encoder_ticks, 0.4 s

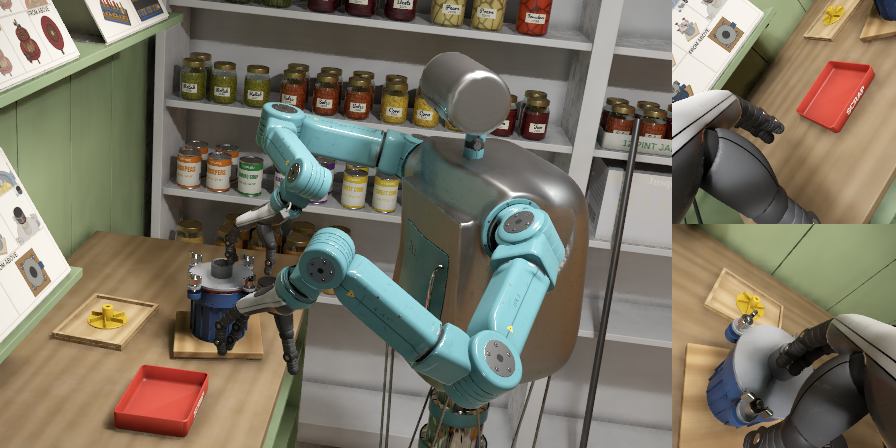R joints 105 24 -96 116 72 -113 137, 442 -126 1060, 0 0 -100, 66 -75 0, 69, tips 15 6 124, 24 88 125, 6 91 125. L joints 60 48 -26 95 77 -90 -15, 529 291 1089, 0 0 -100, -71 71 0, 96, tips 15 12 123, 21 -106 124, 4 -106 125. Torso joints 337. Base. Camera 861 1459 1760, -33 -88 -35, -94 31 9
3243,2318,958,3373,2865,767,3602,69,15,6,124,24,88,125,6,91,125,2732,2593,1753,3133,2922,1028,1875,96,15,12,123,21,-106,124,4,-106,125,337,0,0,2048

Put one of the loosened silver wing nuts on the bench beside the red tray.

3267,2304,916,3364,2892,791,3647,34,15,23,124,24,68,126,6,72,125,2734,2594,1755,3136,2923,1026,1877,96,15,12,123,21,-106,124,4,-106,125,336,0,0,2048
